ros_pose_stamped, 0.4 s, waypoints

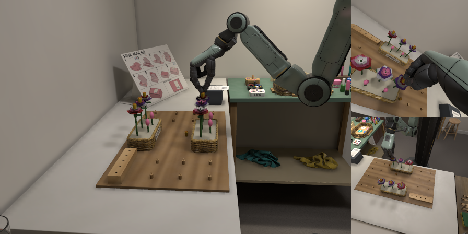R 524 189 968, 0 0 -100, 87 50 0, 0, tips 20 50 148, 31 62 149, 8 61 149, -13 50 69. Base. Camera -197 1060 1261, 67 -66 -34, -72 -70 -4
pose: {position: {x: 0.5239, y: 0.1887, z: 0.9681}, orientation: {x: -0.502, y: -0.865, z: -0.001, w: 0.002}}
gripper: {position: 0.0000}
thumb: {thumb_x: 0.0198, thumb_y: 0.0504, thumb_z: 0.1480}
index: {index_x: 0.0309, index_y: 0.0620, index_z: 0.1493}
middle: {middle_x: 0.0084, middle_y: 0.0608, middle_z: 0.1492}
ring: {ring_x: -0.0133, ring_y: 0.0495, ring_z: 0.0691}
base: {forward: 0.0000, left: 0.0000, turn_left: 0.000}

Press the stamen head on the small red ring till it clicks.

pose: {position: {x: 0.5236, y: 0.1886, z: 0.9723}, orientation: {x: -0.502, y: -0.865, z: 0.000, w: 0.001}}
gripper: {position: 0.0003}
thumb: {thumb_x: 0.0199, thumb_y: 0.0531, thumb_z: 0.1465}
index: {index_x: 0.0302, index_y: 0.0626, index_z: 0.1489}
middle: {middle_x: 0.0079, middle_y: 0.0618, middle_z: 0.1487}
ring: {ring_x: -0.0134, ring_y: 0.0505, ring_z: 0.0703}
base: {forward: 0.0003, left: 0.0000, turn_left: 0.000}
